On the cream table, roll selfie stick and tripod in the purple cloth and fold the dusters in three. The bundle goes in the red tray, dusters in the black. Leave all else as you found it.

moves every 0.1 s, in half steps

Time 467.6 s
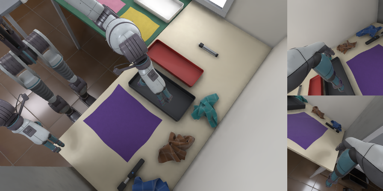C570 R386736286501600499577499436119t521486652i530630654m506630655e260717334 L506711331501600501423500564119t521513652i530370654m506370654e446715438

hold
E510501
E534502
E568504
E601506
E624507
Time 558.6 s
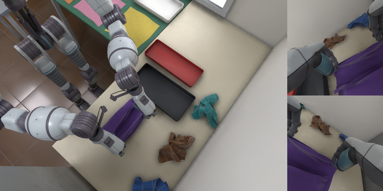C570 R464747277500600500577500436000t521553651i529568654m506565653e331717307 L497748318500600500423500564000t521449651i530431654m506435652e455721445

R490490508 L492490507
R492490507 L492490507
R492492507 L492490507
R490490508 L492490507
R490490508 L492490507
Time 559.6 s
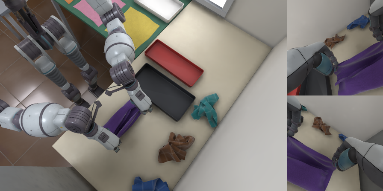C570 R459742281500600500577500436000t521553651i529568654m506565653e327717308 L492743322500600500423500564000t521449651i530431654m506435652e453722448

R489494510e488498496 L486494509
R489494510 L486494509
R488494508 L488494508
R488494508 L489492510
R489494510 L489494510
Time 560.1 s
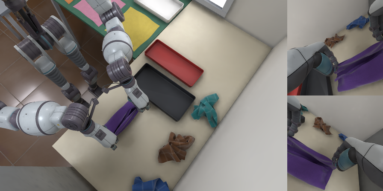C570 R456741283500600500577500436000t521553651i529568654m506565653e324716308 L490742324500600500423500564000t521449651i530431654m506435652e452722450

R489494510 L489494510
R487496511 L488498508
R487500511 L486500509
R487500511 L487500511
R487500511 L487500511
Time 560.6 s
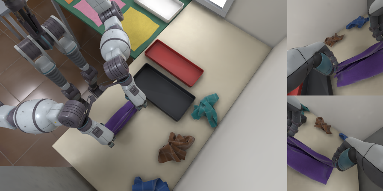C570 R453740286500600500577500436000t521553651i529568654m506565653e321717309 L486741327500600500423500564000t521449651i530431654m506435652e450723452

R489500510 L489500510
R489502510 L489502510
R487502511 L489502510
R487502511 L487502511
R486502509 L487500511
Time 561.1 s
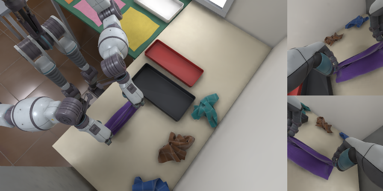C570 R450740289500600500577500436000t521553651i529568654m506565653e317717310 L483741330500600500423500564000t521449651i530431654m506435652e449723455

R486500509 L487500511
R487500511 L487502511
R489502510 L487504511
R489506510 L489504510e500498513
R489506510 L488506508
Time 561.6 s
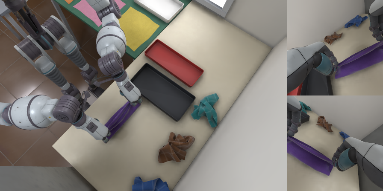C570 R446741291500600500577500436000t521553651i529568654m506565653e314717312 L480742332501600500423501564000t521449651i530431654m506435652e447724458

R489506510 L488506508
R489508510 L486508509
R486508509 L489508510
R488508508 L489508510
R488508508 L489508510
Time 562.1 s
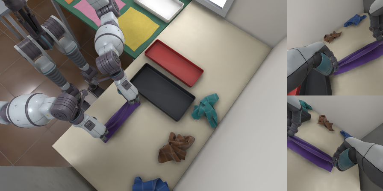C570 R443742294500600500577500436000t521553651i529568654m506565653e311717313 L477744335500600500423500564000t521449651i530431654m506435652e445724461

R491508510 L488508508
R491508510 L490508508
R492506507 L492506507
R494504506 L496504506
R495502504 L497502503
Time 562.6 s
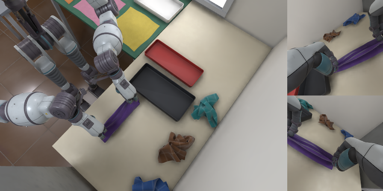C570 R441744296500600500577500436000t521553651i529568654m506565653e308717315 L475745336500600500423500564000t521449651i530431654m506435652e444724464

L498502501
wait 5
L500498500
hold
hold
hold
R499502503 L499502503
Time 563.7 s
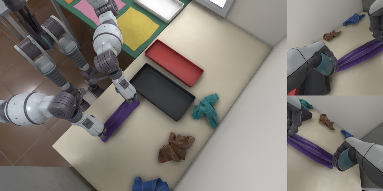C570 R441744296500600500577500436000t521553651i529568654m506565653e308717315 L475745336500600500423500564000t521449651i530431654m506435652e443724464

R497504503 L497504503
R493508505 L494506506
R491508505 L492508507
R492508507 L492510507
R492508507 L492508507
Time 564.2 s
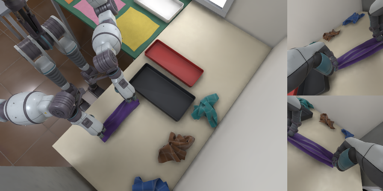C570 R440746297500600500577500436000t521553651i529568654m506565653e306717316 L473747338500600500423500564000t521449651i530431654m506435652e442725466

R492510507 L492508507
R492510507 L492508507
R492508507 L492510507
R492508507 L492510507
R492510507 L492510507
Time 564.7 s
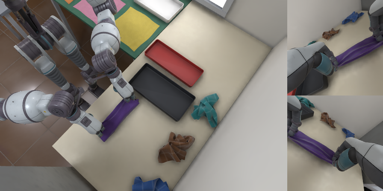C570 R438748299500600500577500436000t521553651i529568654m506565653e303717318 L471749340500600500423500564000t521449651i530431654m506435652e440725468

R491512505e489496500 L491510505
R493512505 L493512505
R495512504 L495514504
R495512504 L495512504
R495512504 L495512504
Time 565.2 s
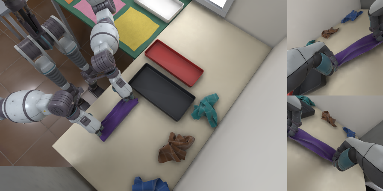C570 R436751300500600500577500436000t521553651i529568654m506565653e301717319 L470752341500600500423500564000t521449651i530431654m506435652e439725470

R493514505 L493514505
R493514505 L493514505
R495510504 L495510504
R497506503 L499506503
hold
